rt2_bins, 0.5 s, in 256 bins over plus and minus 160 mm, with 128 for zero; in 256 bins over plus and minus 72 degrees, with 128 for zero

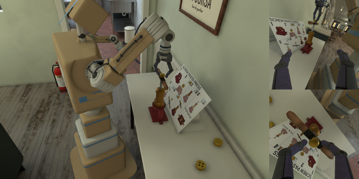R 413 -184 339, 0 0 -100, -44 90 0, 39, tips 0 -28 146, 0 28 147. L 386 180 256, -2 -98 -18, -94 -4 33, 126, tips 0 75 146, 0 -74 147. Base. Camera -142 -889 886, 37 71 -60, 89 -46 0

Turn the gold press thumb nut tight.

0 128 128 128 128 128 229 175 128 128 128 128 128 128 128 128 128 128 128 128 0 128 128 128 128 128 128 128 128 128
